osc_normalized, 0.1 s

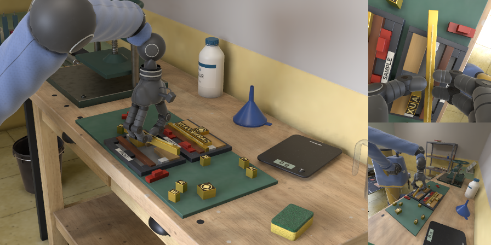R 495 -583 953, -7 2 -100, -97 25 7, 8, tips 0 -16 158, 15 14 160, -15 15 159. Base. Camera -680 -1281 1626, 81 41 -42, 45 -89 1

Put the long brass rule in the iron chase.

[0.002, 0.056, -0.012, 0.002, 0.006, -0.104, 1.00, 0.000, 0.000, 0.000, 0.000, 0.000, 0.000, 0.000, 0.000, 0.000, 0.000, 0.000, 0.000]
